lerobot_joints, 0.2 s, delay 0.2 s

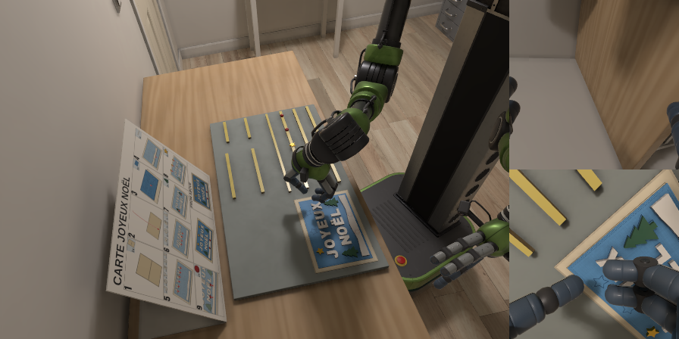R joints -36 27 85 -40 -108 -103, 554 44 55, -1 4 -100, -57 82 4, 15, tips 0 -17 130, 12 15 131, -12 15 131. L joints 35 -10 134 18 -99 -31, 492 371 144, 94 -5 -34, -34 1 -94, 126, tips 0 75 145, 12 -74 147, -12 -74 147. Torso joints 611. Base. Camera 869 469 776, -25 -61 -76, -88 47 -9
{"right_j1.pos": -35.8, "right_j2.pos": 27.1, "right_j3.pos": 85.1, "right_j4.pos": -40.1, "right_j5.pos": -107.6, "right_j6.pos": -102.8, "right_grip.pos": 12, "right_thumb_x.pos": 0.0, "right_thumb_y.pos": -16.8, "right_thumb_z.pos": 129.9, "right_index_x.pos": 11.5, "right_index_y.pos": 15.4, "right_index_z.pos": 130.8, "right_middle_x.pos": -11.5, "right_middle_y.pos": 15.5, "right_middle_z.pos": 130.9, "left_j1.pos": 35.3, "left_j2.pos": -10.3, "left_j3.pos": 134.3, "left_j4.pos": 18.4, "left_j5.pos": -99.1, "left_j6.pos": -31.3, "left_grip.pos": 100, "left_thumb_x.pos": 0.0, "left_thumb_y.pos": 75.1, "left_thumb_z.pos": 145.4, "left_index_x.pos": 11.5, "left_index_y.pos": -74.1, "left_index_z.pos": 146.5, "left_middle_x.pos": -11.5, "left_middle_y.pos": -74.1, "left_middle_z.pos": 146.5, "t1.pos": 611.3, "forward.pos": 0.0, "left.pos": 0.0, "turn_left.pos": 0.0}

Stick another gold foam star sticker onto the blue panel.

{"right_j1.pos": -29.4, "right_j2.pos": 14.5, "right_j3.pos": 102.3, "right_j4.pos": -42.3, "right_j5.pos": -106.8, "right_j6.pos": -111.8, "right_grip.pos": 12, "right_thumb_x.pos": 0.0, "right_thumb_y.pos": -17.2, "right_thumb_z.pos": 130.0, "right_index_x.pos": 11.5, "right_index_y.pos": 16.1, "right_index_z.pos": 130.7, "right_middle_x.pos": -11.5, "right_middle_y.pos": 15.2, "right_middle_z.pos": 130.8, "left_j1.pos": 35.2, "left_j2.pos": -10.3, "left_j3.pos": 134.3, "left_j4.pos": 18.3, "left_j5.pos": -99.1, "left_j6.pos": -31.2, "left_grip.pos": 100, "left_thumb_x.pos": 0.0, "left_thumb_y.pos": 75.0, "left_thumb_z.pos": 145.5, "left_index_x.pos": 11.5, "left_index_y.pos": -74.1, "left_index_z.pos": 146.5, "left_middle_x.pos": -11.5, "left_middle_y.pos": -74.1, "left_middle_z.pos": 146.5, "t1.pos": 611.3, "forward.pos": 0.1, "left.pos": 0.1, "turn_left.pos": 0.0}
